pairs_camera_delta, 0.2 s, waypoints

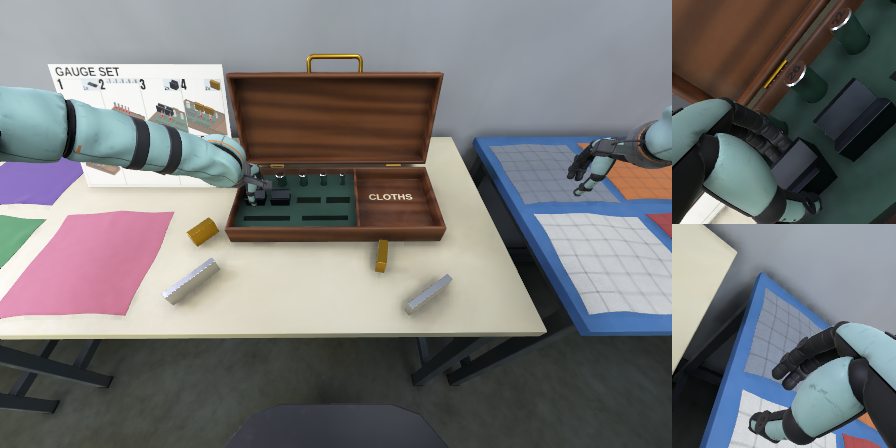R 451 -78 495, 0 63 78, 34 -73 59, 32, tips 13 17 105, 18 62 105, 4 62 105. L -199 -73 661, -5 63 77, 0 78 -63, 39, tips 13 -13 105, 18 -64 106, 3 -65 106. Base. Head 0 43. Camera 517, 0 -63 -77

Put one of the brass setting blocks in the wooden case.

R: position x=+0 y=+0 z=+0 grip=+1 thumb thumb_x=+0 thumb_y=+0 thumb_z=+0 index index_x=+0 index_y=+0 index_z=+0 middle middle_x=+0 middle_y=+1 middle_z=+0 | L: position x=+0 y=-3 z=-3 grip=-1 thumb thumb_x=+0 thumb_y=-1 thumb_z=+0 index index_x=+1 index_y=+1 index_z=+0 middle middle_x=+0 middle_y=+0 middle_z=+0 | base forward=+0 left=-1 turn_left=+0.0 | head pan=+0.6 tilt=-0.1
